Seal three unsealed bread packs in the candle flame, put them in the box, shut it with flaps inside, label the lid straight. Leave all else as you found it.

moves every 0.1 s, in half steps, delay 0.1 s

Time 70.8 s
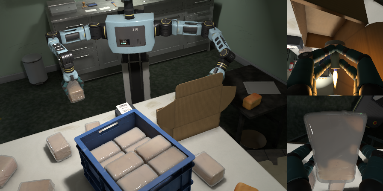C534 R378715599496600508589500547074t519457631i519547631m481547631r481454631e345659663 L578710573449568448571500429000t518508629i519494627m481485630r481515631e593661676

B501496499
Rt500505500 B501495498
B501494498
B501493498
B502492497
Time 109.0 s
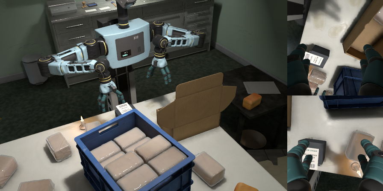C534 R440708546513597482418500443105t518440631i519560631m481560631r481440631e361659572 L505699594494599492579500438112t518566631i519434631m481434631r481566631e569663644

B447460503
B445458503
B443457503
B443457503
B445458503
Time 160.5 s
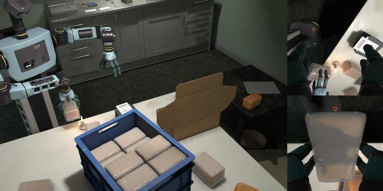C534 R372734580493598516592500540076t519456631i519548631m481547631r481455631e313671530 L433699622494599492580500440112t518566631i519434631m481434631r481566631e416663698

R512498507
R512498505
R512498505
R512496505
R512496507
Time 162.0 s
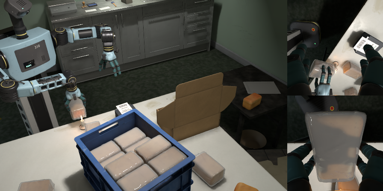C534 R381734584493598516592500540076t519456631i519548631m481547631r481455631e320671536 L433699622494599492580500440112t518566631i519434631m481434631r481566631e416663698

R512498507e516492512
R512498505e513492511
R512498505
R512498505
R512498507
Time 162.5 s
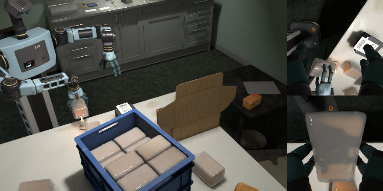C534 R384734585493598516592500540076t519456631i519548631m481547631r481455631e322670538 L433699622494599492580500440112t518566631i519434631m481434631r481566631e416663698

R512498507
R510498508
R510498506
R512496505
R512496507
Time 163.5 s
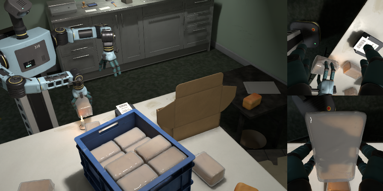C534 R390734588493598516592500540076t519456631i519548631m481547631r481455631e327671543 L433699622494599492580500440112t518566631i519434631m481434631r481566631e416663698

R512498507
R511494510
R506480521499498498500
R501462535498492499500
R499432542495472495500
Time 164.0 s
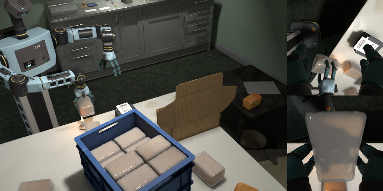C534 R393734590493598516592500540076t519456631i519548631m481547631r481455631e329671545 L433699622494599492580500440112t518566631i519434631m481434631r481566631e416663698

R501406541490448492500
R502386537485428490500
R502384532484424488500e525430533 Le501498498
R500412523487442491500
hold
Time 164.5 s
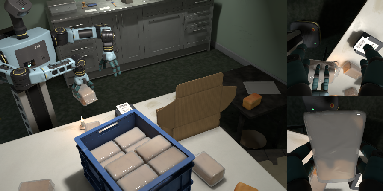C534 R393717597494600507574499567076t519456631i519548631m481547631r481455631e333662550 L433699622494599492580500440112t518566631i519434631m481434631r481566631e416663698

R497478505
hold
hold
hold
hold
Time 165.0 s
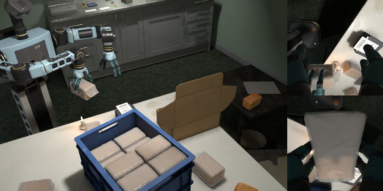C534 R394711598496600503563500577076t519456631i519547631m481547631r481455631e334657552 L433699622494599492580500440112t518566631i519434631m481434631r481566631e416662698

hold
hold
hold
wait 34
R443490513498506499500 L537494498490502509500
R389482526497512497500 L578490498479504516500
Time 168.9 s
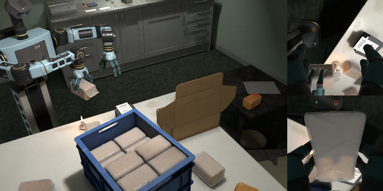C534 R394711599496600503563500577076t519456631i519547631m481547631r481455631e334657552 L433699622494599492580500440112t518566631i519434631m481434631r481566631e416662698

R344474536497518495500 L613486497469506525500
R326472538497520497500e450480437 L619486497467506525500
R320472540497522497500 L589490499474504517500
R328474538496520499500
R370480526 L519498501
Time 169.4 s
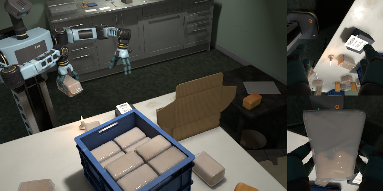C534 R372707604500600501570499571076t519456631i519547631m481547631r481455631e326655540 L449697621480595478578501437112t518566631i519434631m481434631r481566631e417663694

R423488514499508502500 L502498499498500499500
R466494505
hold
R496498499
hold
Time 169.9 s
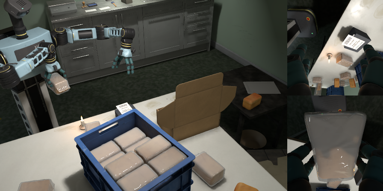C534 R352704608501600500575500566076t519456631i519547631m481547631r481455631e323653538 L454697621478594473578500437112t518566631i519434631m481434631r481566631e418663693

hold
hold
hold
R496498501 L498498499
hold
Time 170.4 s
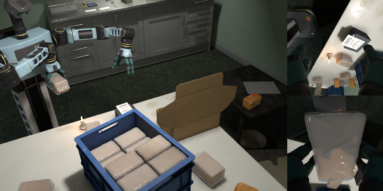C534 R352704608500600500576500566076t519456631i519547631m481547631r481455631e323653538 L454697621479594473578500437112t518566631i519434631m481434631r481566631e418663693

hold
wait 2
B502503499
B505508498
B510514496
B514519494
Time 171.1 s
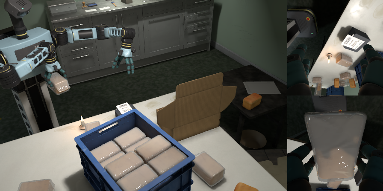C534 R353704608500600500576500565076t519456631i519547631m481547631r481455631e324653538 L455696621479594473578500437112t518566631i519434631m481434631r481566631e419663693

B518524492
B521530490
B525535488
B529540487
B532544486
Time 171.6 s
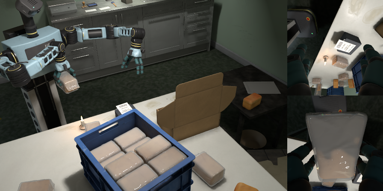C534 R366704610500600500577500563076t519456631i519547631m481547631r481455631e337653541 L468697620478594474576500435112t518566631i519434631m481434631r481566631e437663693

B534547485
B537551484
B540554483
B542557482
B543558481
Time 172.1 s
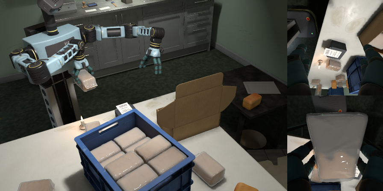C534 R397704613500600500581500559076t519456631i519547631m481547631r481455631e362653546 L499697617476594475572500430112t518566631i519434631m481434631r481566631e470663692

B544560480
B544561480
B545562480
B545562480
B545561480
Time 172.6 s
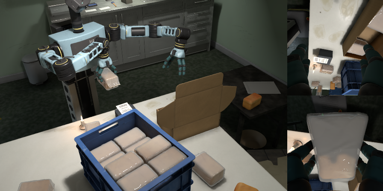C534 R433704614500600500585500553076t519456631i519547631m481547631r481455631e392653550 L535697611475594477567500425112t518566631i519434631m481434631r481566631e511663688

B544560481
B543558482
B541556482
B538553483
B536550484
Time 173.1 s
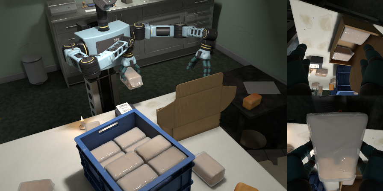C534 R468704613500600500588500547076t519456631i519547631m481547631r481455631e423653551 L570697603473594479561500421112t518566631i519434631m481434631r481566631e551663681

B534546485
B531542486
B528538487
B524534489
L494496502 B520529491
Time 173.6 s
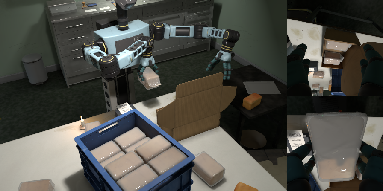C534 R494704610500600500591500542076t519456631i519547631m481547631r481455631e446653551 L596697594472594480557500418112t518566631i519434631m481434631r481566631e581663674

B516523493
B513517494
B509512496
B504507498
hold
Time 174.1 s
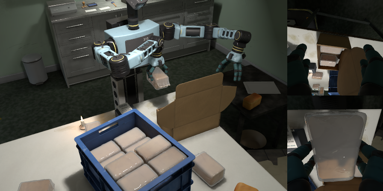C534 R507704609500600500592500540076t519456631i519547631m481547631r481455631e457653550 L608697590471594481555500416112t518566631i519434631m481434631r481566631e595663670

hold
hold
hold
hold
hold
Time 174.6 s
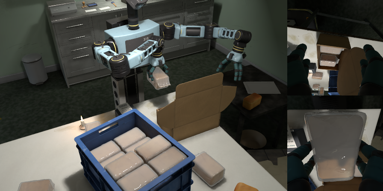C534 R507704609500600500592500540076t519456631i519547631m481547631r481455631e458653551 L608697590471594481555500416112t518566631i519434631m481434631r481566631e596663670

hold
hold
hold
hold
hold
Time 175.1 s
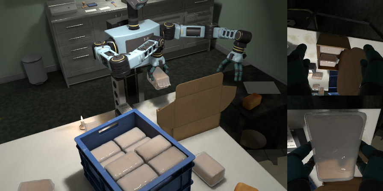C534 R507704609500600500592500540076t519456631i519547631m481547631r481455631e458653551 L608697590471594481555500416112t518566631i519434631m481434631r481566631e596663670

hold
hold
hold
hold
hold
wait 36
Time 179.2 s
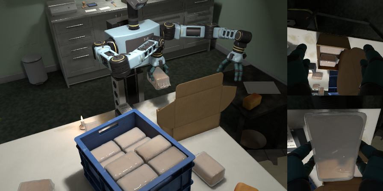C534 R507704609500600500592500540076t519456631i519547631m481547631r481455631e458653551 L608697590471594481555500416112t518566631i519434631m481434631r481566631e596663670

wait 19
R502500493 L499498496499498502500t500499500i500501500m500501500r500499500
R530506459 L512496474492492510500t500488500i500512500m500512500r500488500
R563512419 L525494448483484523500
R591518385 L529498422477478531500t500489499i500511499m500511499r500489499
R603522367 L523504407472474534500t500490499i500510499m500510499r500490499
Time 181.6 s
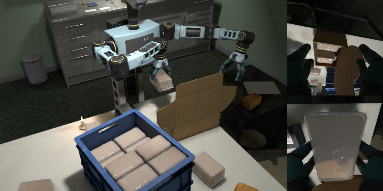C534 R513706602500600500592500540076t519456631i519547631m481547631r481455631e457654550 L611696586466591475559500419094t518555631i519444632m481444632r481556631e595664667

R606524362 L511510402469474533500t500489500i500511500m500511500r500489500
R605524360e529510515 L502512406469474531500t500488500i500512500m500512500r500488500
R604522362497502497500e544510524 L498510432477480523500t500487500i500512500m500512500r500487500
R601526367e552510532 Lt500488500i500512500m500512500r500488500
R582542389e552518532 Lt500488500i500512500m500512500r500488500
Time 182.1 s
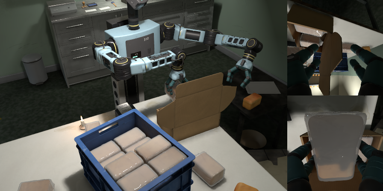C534 R535710575499600501592501539076t519456631i519547631m481547631r481455631e461657552 L613698568453576454570500429061t518537631i519460631m481460631r481540631e593667655

R561564418 L497498497t500493500i500512500m500512500r500488500
R534586449 Lt500495500i500505500m500505500r500495500
R518604473 Lt500496500i500505500m500505500r500495500
R505612488 Lt500498499i500504499m500503499
R500614494 Lt500495499i500509498m500509498r500491498
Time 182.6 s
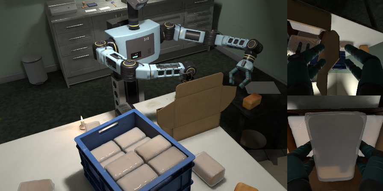C534 R545725561499600501592500539076t519456631i519547631m481547631r481455631e469663557 L613698567454575452572500430038t518526631i519472631m481472631r481528631e593668654

R499598498 Lt500498500i500503500m500503500r500497500
R498582501 Lt500495500i500506499m500506499r500494499
R499566502e512528515 Lt500502501i500498501m500498501r500502501
R496556501t500504500
R496538501t500501500i500496500m500496500r500503500
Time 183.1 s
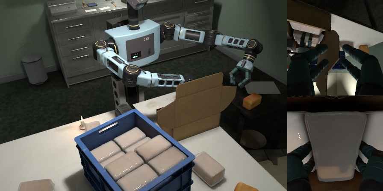C534 R546742561500600500592500539076t519456631i519547631m481547631r481455631e470673560 L613698567454575452572500430028t518522631i519478630m481478630r481522631e593668654

Rt500497500i500501500m500501500r500498500
Rt500494500i500503500m500504500r500495500
Rt500495500i500503500r500495500
Rt500496500m500503500
Rr500498500
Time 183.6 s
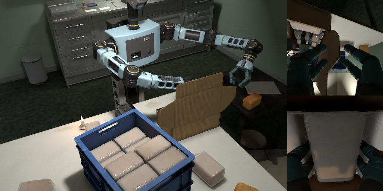C534 R546747561500600500592500539084t518450631i519550631m481550631r481450631e471674561 L613698567454575452572500430034t518525631i519475631m481475631r481525631e593668654

Rr500498500
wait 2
Ri500501499
Rr500499499
R496488501t500498499
R498460501i500501500
R498432501m500501499
R498408501
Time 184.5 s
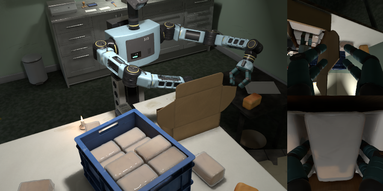C534 R546745561500600500592500539086t519449631i519551631m481551631r481450631e470674561 L613698567453575452572500430034t518525631i519475631m481475631r481525631e592668654

R494390502t500499500
R494364502501500502500r500499500e499436490
R481352497501492502500t500512500i500488500m500488500r500512500e483428482
R455354485500478500500t500513500i500487500m500486500r500514500e458426468
R420366472497460497500t500513500i500488500m500487500r500513500
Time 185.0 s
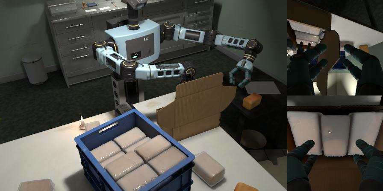C534 R545721560500600499592500540077t519454631i519547631m481546631r481453631e468663557 L613698567453574452572500430034t518525631i519475631m481475631r481525631e593668654

R386382460495444495500t500513500i500488500m500487500r500513500
R361394452492434494500t500512500i500488500m500487500r500512500
R350402449492428494500t500511500i500488500m500488500r500512500
R347408446492426494500t500502500i500496500m500497500r500504500
R353412440493424496500t500504499i500494499m500495499r500506499e352478480
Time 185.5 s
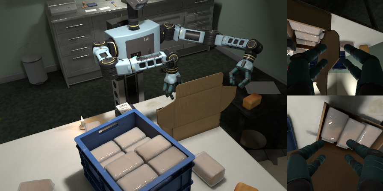C534 R523699552507600496569498572041t519473631i519529631m481528631r481471631e446653546 L613698567453575452572500430034t518525631i519475631m481475631r481525631e592668654

R377422425493424496500t500501500i500499500m500499500r500501500e376482492
R415436400495424495500t500504499i500495499m500495499r500505499e417486499
R458454375496424493500t500500501i500499500m500499500r500501500
R497468348497424490500t500502500i500495500m500496500r500505500
R516478357498434492500t500500501i500499500m500499500r500501500
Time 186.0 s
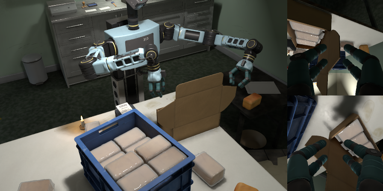C534 R505686537513599497530499595035t519475630i519526630m481525630r481475630e424650543 L613698567454575452572500430034t518525631i519475631m481475631r481525631e592668654

R515488401497456495500t500503500i500495500m500496500r500504500
R507496450t500500501i500501501m500502501r500498501
Rt500499500m500502501
hold
hold
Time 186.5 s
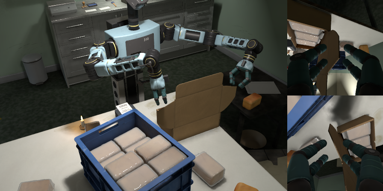C534 R507683518517599501501499600032t519476631i519524631m481524631r481476631e428650543 L613698566454575452572500430034t518525631i519475631m481475631r481525631e593668654

Ri500501500
hold
hold
R501500502
hold
hold
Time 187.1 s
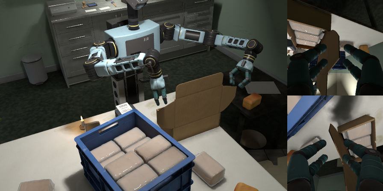C534 R507683518517599500501500600034t519475631i519525631m481525631r481475631e428650543 L613698567454575452572500430034t518525631i519475631m481475631r481525631e593668654

hold
hold
R498500499499498498500 L496502501500498500500
R501506496 L493506498
R503522497 L485518490498498501500
R508542498500498500500 L476532480
